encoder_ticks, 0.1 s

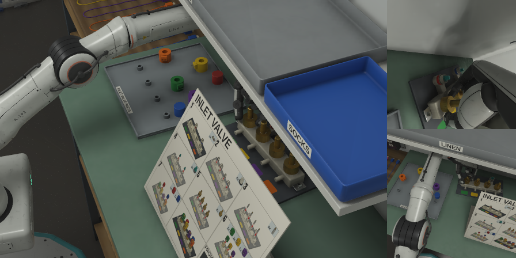R joints -15 55 38 -80 108 21, 791 23 60, -29 -31 -91, 68 -73 3, 20, tips 11 36 176, 22 91 177, 9 64 89, -14 61 79, -31 60 72. Torso joints 320. Base. Camera 406 -1132 1130, 14 72 -68, 98 -22 -3
1878,2673,2475,1142,3272,2291,20,11,36,176,22,91,177,9,64,89,-14,61,79,-31,60,72,320,0,0,2048

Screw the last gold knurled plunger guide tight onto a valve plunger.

1875,2660,2499,1153,3250,2306,23,12,33,176,22,92,177,9,64,90,-15,61,79,-30,59,73,320,0,0,2048
